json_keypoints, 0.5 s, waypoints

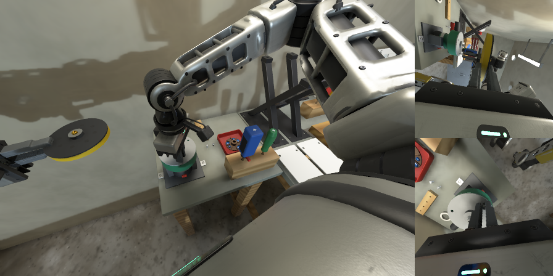R 349 -87 165, 0 0 -100, -74 67 0, 10. L 452 170 260, -8 -100 0, 0 0 100, 13. Base. Head -30 48. Camera 108 -39 502, 58 -33 -74, -50 -87 0
{"right": {"points": [348.9, -86.4, 284.7, 360.2, -96.8, 164.8, 338.2, -77.1, 164.6]}, "left": {"points": [461.1, 289.8, 260.4, 451.6, 170.1, 276.7, 451.5, 170.2, 243.4]}, "base": [0.0, 0.0, 0.000], "head": [-0.522, 0.836]}

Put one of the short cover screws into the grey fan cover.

{"right": {"points": [349.5, -87.8, 275.4, 357.1, -93.9, 155.4, 342.1, -80.7, 155.5]}, "left": {"points": [460.9, 289.5, 260.9, 451.5, 169.8, 270.6, 451.6, 169.9, 250.5]}, "base": [-0.1, 0.0, 0.000]}
